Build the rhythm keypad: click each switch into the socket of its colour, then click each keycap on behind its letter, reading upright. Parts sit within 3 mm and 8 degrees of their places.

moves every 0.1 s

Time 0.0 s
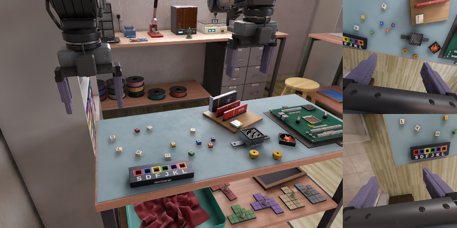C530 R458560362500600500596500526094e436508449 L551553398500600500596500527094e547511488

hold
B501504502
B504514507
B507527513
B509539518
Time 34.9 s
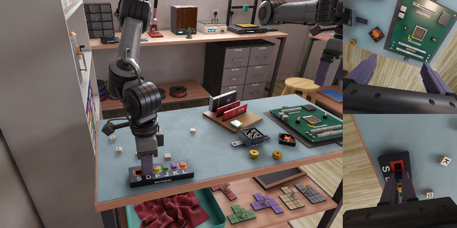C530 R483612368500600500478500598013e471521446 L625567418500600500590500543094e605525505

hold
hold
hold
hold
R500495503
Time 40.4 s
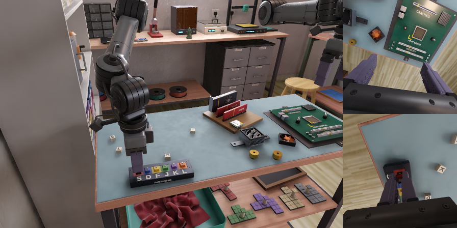C530 R477609367500600500479500598013e469521446 L625567418500600500590500543094e605525505

R501504500
R501508501500499500500
R500509501
R499509500
R500509500
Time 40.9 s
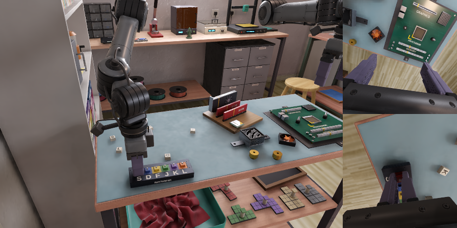C530 R477612367500600500478500598013e469520444 L625567418500600500590500543094e605525505

R501509500
R501506500
R501502501
R500501501
hold
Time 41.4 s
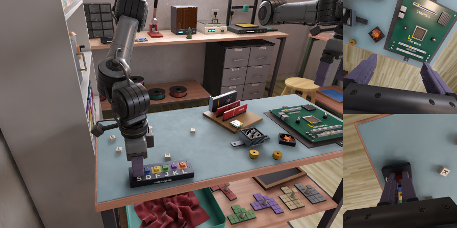C530 R477612367500600500478500598013e469520444 L625567418500600500590500543094e605525505

hold
hold
R501501500500500500517
hold
hold
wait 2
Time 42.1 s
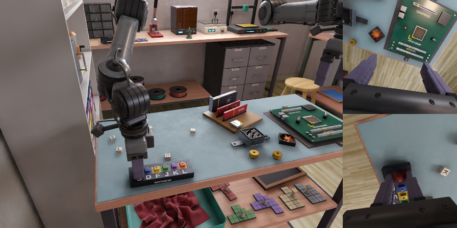C530 R477613367500600500478500598030e469520444 L625567418500600500590500543094e605525505

hold
R499499501
R497492505500499500500
R494485511
R487485522500497500500
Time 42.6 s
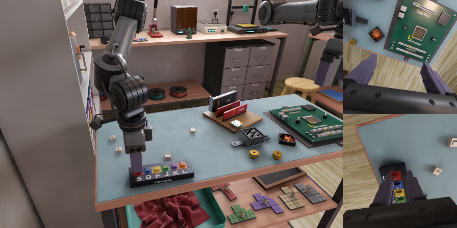C530 R476608370500600500477500597030e468522448 L625567418500600500590500543094e605525505

R479488533500495500500e492513536
R475493539500495500500
R475499540500495500500
R475503539501495500500
R476505539501495500500
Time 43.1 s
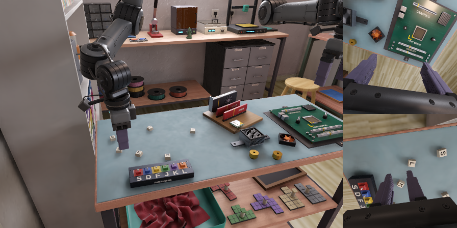C530 R462606391500600500467500595030e462527468 L625567418500600500590500543094e605525505

R476507539500495500500
R476509538500495500500e486499534
R478511534500495500500e486497529
R482513529500496500500e486495524
R486511521500497500500
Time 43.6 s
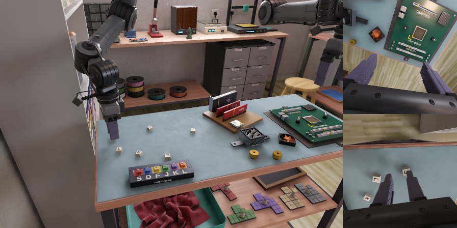C530 R451611409500600500460500592030e454526485 L625567418500600500590500543094e605525505

R492508513500498500500
R496505505
R499502502
hold
hold
R501507499
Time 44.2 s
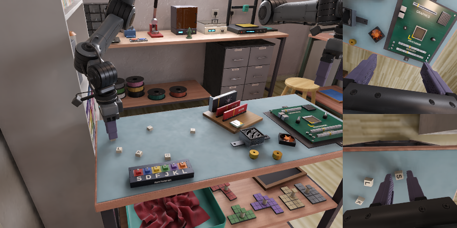C530 R449614413500600500458500591030e452525488 L625567418500600500590500543094e605525505

R501513499
R500509499
hold
hold
R500500500
R500501500500500500470
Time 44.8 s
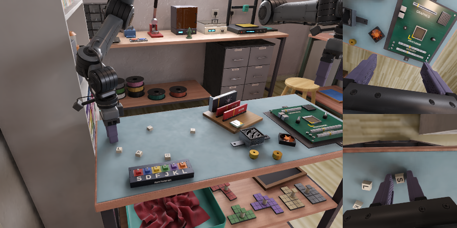C530 R449617412500600500458500591030e451525487 L625567418500600500590500543094e605525505

hold
hold
hold
hold
hold
R501498500
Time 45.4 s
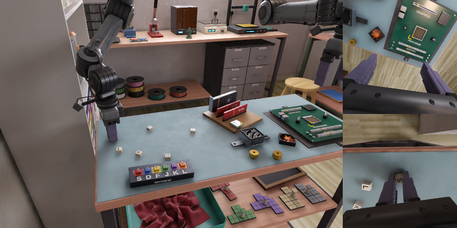C530 R449617412500600500458500591017e451525487 L625567418500600500590500543094e605525505

R503491495
R507483488500501500500
R515478476500503500500
R522479467500505500500e522508472
R525484460501506500500e524506465
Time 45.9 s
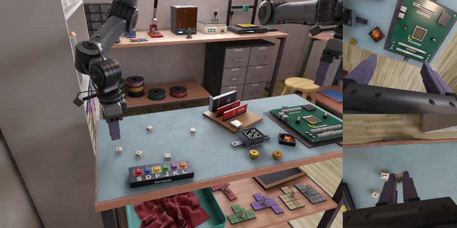C530 R455608402500600500462500593017e457527480 L625567418500600500590500543094e605525505

R526490459501506500500e519502463
R526494458500506500500e514498464
R526498458500506500500e511495464
R526501458500505500500e510492463
R525502459499505500500
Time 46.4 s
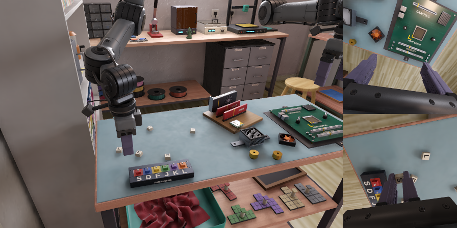C530 R470606379500600501473499596017e465525458 L625567418500600500590500543094e605525505

R521502466499505500500
R515502475499504500500
R509502485
R505501493
R502500498500500500500
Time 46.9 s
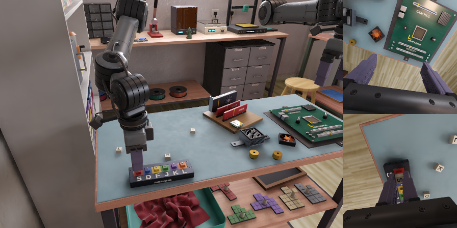C530 R477607367500600500478500598017e469521447 L625567418500600500590500543094e605525505

hold
hold
R499503500
R498506500500501500500
R499508500
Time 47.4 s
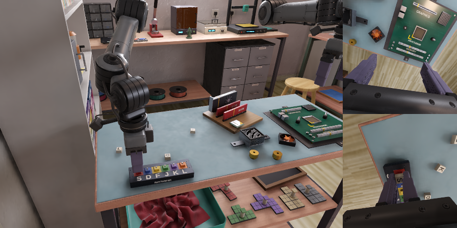C530 R477609367500600500479500598017e469521446 L625567418500600500590500543094e605525505

R500509500
R500508500
R499507501
hold
hold
R499504501
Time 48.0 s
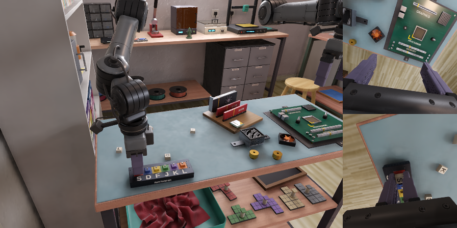C530 R477610366501600500479500598017e469520445 L625567418500600500590500543094e605525505

R499502501
R499501501
hold
hold
R499501500500500501513
hold
